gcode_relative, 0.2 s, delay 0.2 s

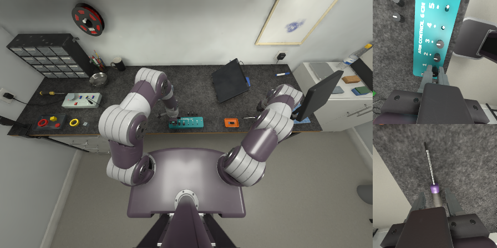R 466 -540 57, 0 -14 -99, 100 1 0, 50. L 397 81 68, 0 0 -100, -100 -2 0, 16. Base. Head 0 64. Camera 5 -2 856, 43 0 -90, 0 -100 0

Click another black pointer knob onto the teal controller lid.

T2 G91 G1 X0.7 Y0.2 Z-2.4 A0.0 B-0.2 C0.3 S0.0
